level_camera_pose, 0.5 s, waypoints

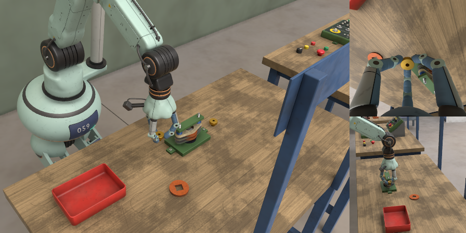R -16 688 792, 1 100 0, 38 -1 92, 24, tips 0 -20 146, 17 9 146, -18 9 146. Base. Camera 791, 3 61 79, 100 -5 0
R496672448501600500538499592024t500500500i500500500m500500500 B500500500

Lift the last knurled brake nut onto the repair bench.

R496691448501600500572499570010t500510496i489493494m512493494
